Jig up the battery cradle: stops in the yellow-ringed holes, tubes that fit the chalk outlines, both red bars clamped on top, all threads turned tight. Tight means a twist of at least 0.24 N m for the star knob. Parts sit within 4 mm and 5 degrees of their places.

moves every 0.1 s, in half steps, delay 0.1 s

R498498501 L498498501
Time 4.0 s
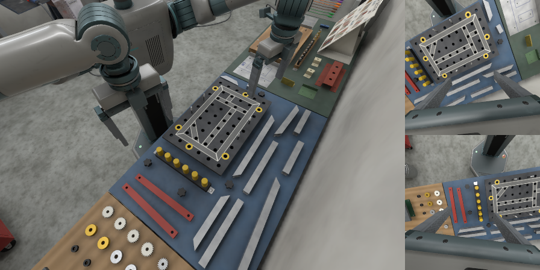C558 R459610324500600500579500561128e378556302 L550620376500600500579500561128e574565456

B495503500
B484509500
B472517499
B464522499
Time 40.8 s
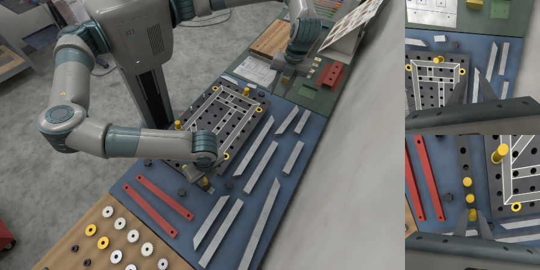C558 R497673309500600500579500561023e412596317 L573650394500600500593500462038e577582480

R530402546e535448520
R549430570e556456529
R563458586
R569486597
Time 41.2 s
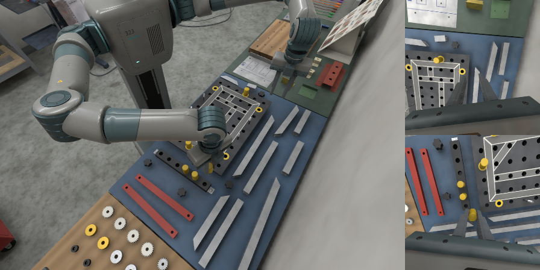C558 R503658317500600500579500561023e416587320 L573650394500600500593500462038e577582480

R569506597
R563530588
R551550574
R532560550
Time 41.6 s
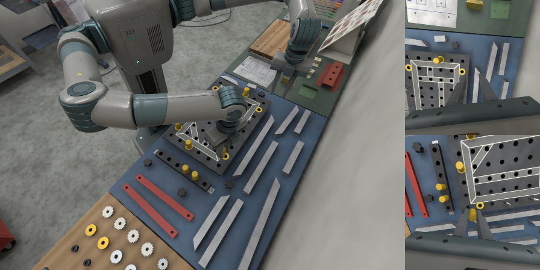C558 R515660332499600500579501561023e428586326 L574650395500600500593500462038e577582480

R515554526
R505536511
hold
hold
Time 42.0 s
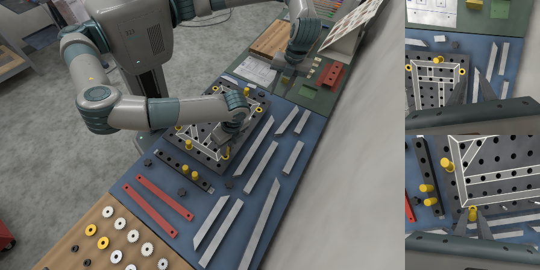C558 R518669337500600500579500561023e434591328 L573650394500600500593500462038e577582480

hold
hold
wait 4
R496500500
R496504500
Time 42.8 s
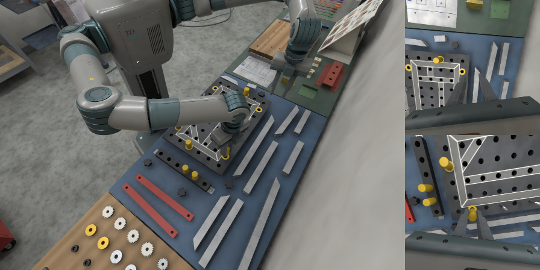C558 R518669337500600500579500561023e434592328 L573650395500600500593500462038e577582480

R496508500
R496510502
R498512501
R498512501
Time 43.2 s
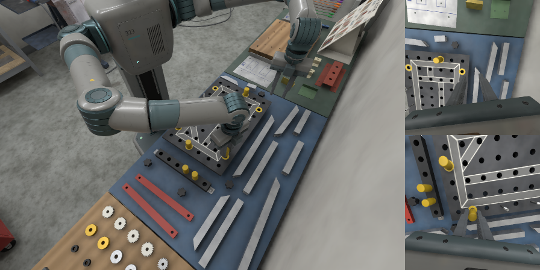C558 R518671337500600500579500561023e434593327 L573650395500600500593500462038e577582480

R498512501
R496512500
R496512500
R496512500
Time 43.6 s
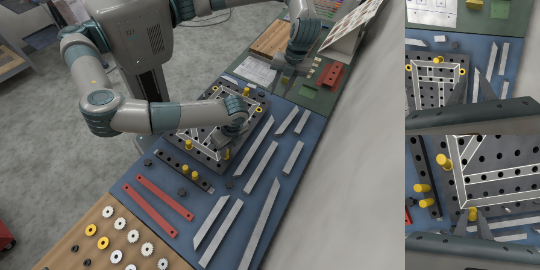C558 R518674337500600500579500561023e434594327 L573650395500600500593500462038e577582480

R498510501
R498508501
R498504501
hold
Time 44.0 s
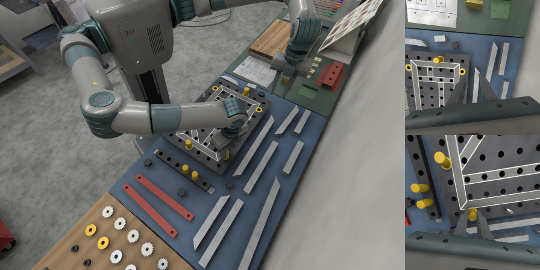C558 R518676337500600500579500561023e434596327 L573650395500600500593500462038e577582480

hold
R496500502500500500515
hold
hold
hold
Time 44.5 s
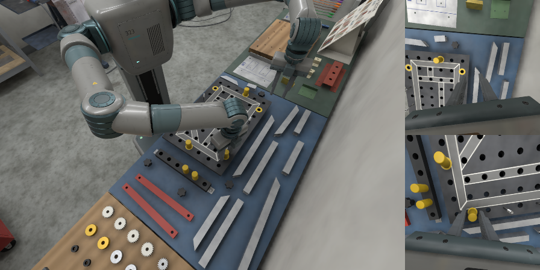C558 R518676337500600500579500561038e434596327 L573650395500600500593500462038e577582480

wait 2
R497478499
R497456499
R497424499
R492402497
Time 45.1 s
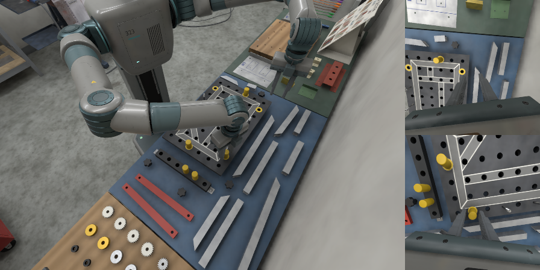C558 R518672337500600500579500561038e434595327 L573650394500600500593500462038e577582480

R472396486e474442496
R449408467e452446484
R422434448
R405460436
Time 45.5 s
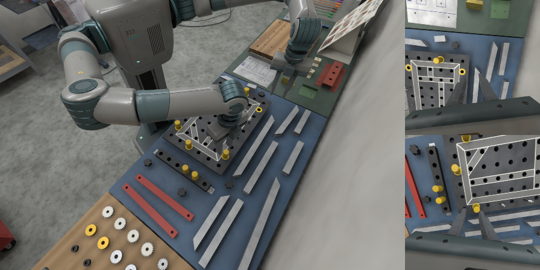C558 R513656333500600500579500561038e430585326 L574650395500600500593500462038e577582480

R396484429
R396502429
R403522435
R416540444500500500500
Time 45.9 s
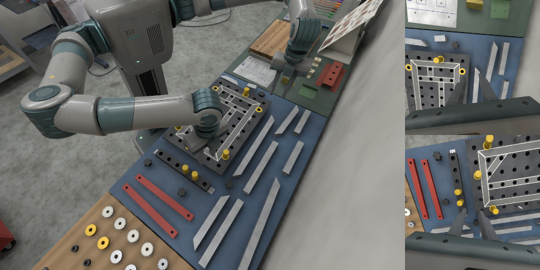C558 R497654322500600500579500561038e413583319 L573650394500600500593500462038e577582480

R441552462
R465552480
R486536493
hold
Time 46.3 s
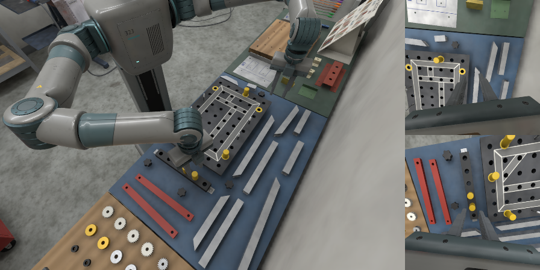C558 R488662315500600500579500561038e402588315 L573650394500600500593500462038e577582480

hold
hold
hold
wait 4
R496518502e509508501
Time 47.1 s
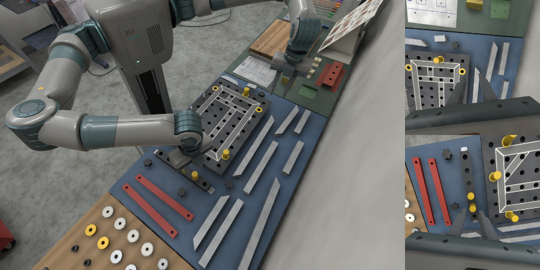C558 R488664315500600500579500561038e402589315 L573650394500600500593500462038e577582480

R497538503e506516500
R497564503
R498578501
R498574501
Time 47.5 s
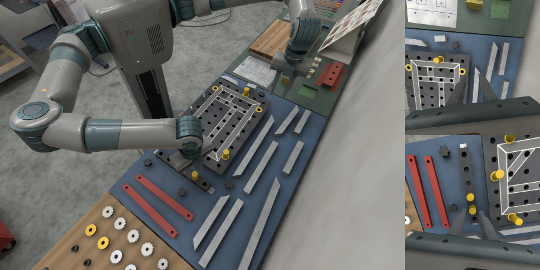C558 R488671315500600500579500561038e403591315 L573650395500600500593500462038e577582480

R498558501
R496534502
hold
R498504501
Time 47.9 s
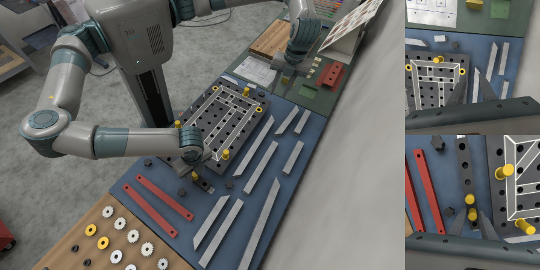C558 R488680315500600500579500561038e403597314 L573650394500600500593500462038e577582480

R498500501
R498500501500500500474
hold
hold
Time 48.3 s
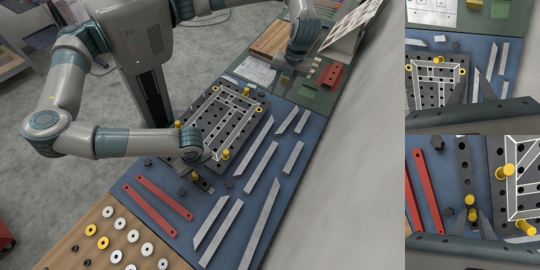C558 R488681315500600500579500561023e403597314 L573650394500600500593500462038e577582480

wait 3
R498476501
R498450501
R499416503
R498394512
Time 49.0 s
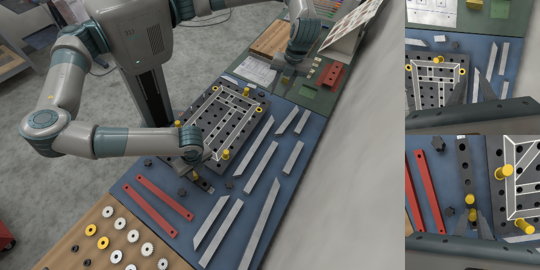C558 R488678315500600500579500561023e403596314 L573650394500600500593500462038e577582480

R503392538
R511406571e519444514
R517438601e533456516
R521462621e540466518
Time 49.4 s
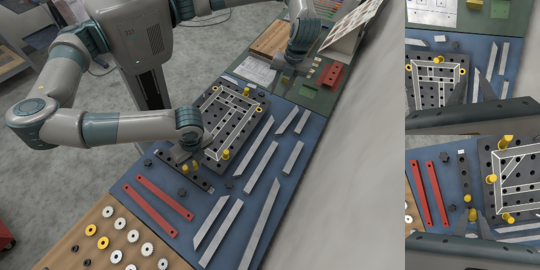C558 R488661320500600500579500561023e403587316 L573650394500600500593500462038e577582480

R522482630
R522492634
R522496634
R522498634
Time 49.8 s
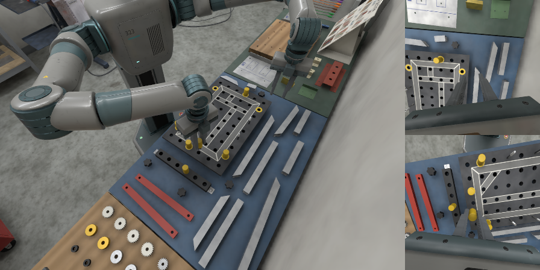C558 R493657341500600499579500561023e411582319 L573650395500600500593500462038e577582480

R522498634
R522498634e574488536
R522498634e579484543
R522498634
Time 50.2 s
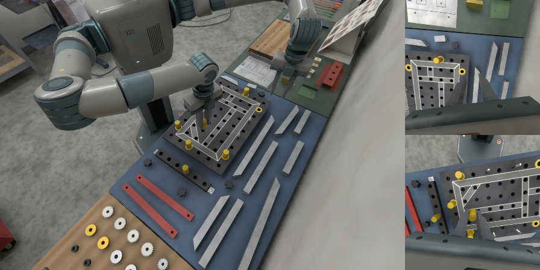C558 R497657364500600499579500561023e422580324 L573650395500600500593500462038e577582480

R522498634
R522496634
R521496632
R521496632
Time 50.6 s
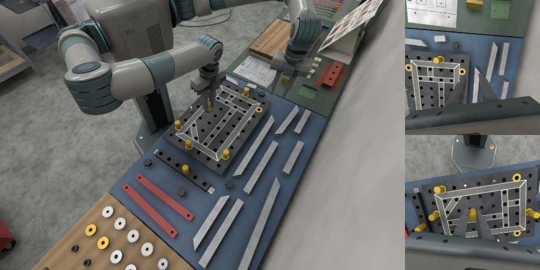C558 R501657386500600499579501561023e437577333 L573650395500600500593500462038e577582480

R522498634e581488574
R522498634
R522502634
R520510630
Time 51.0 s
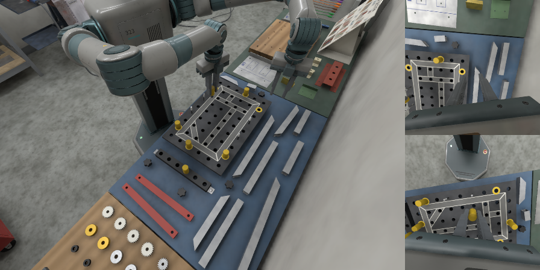C558 R505657408500600499579501561023e451575346 L573650395500600500593500462038e577582480

R518530620
R516548604
R511560571
R504558540
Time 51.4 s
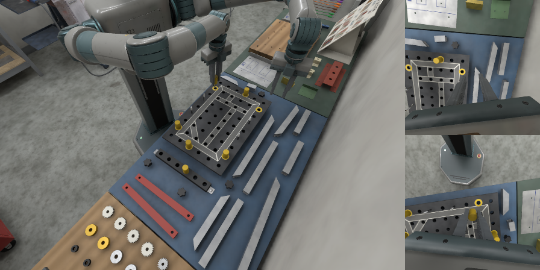C558 R509661429499600499579501561023e464577360 L573650395500600500593500462038e577582480

R500538515
R497518503
hold
hold
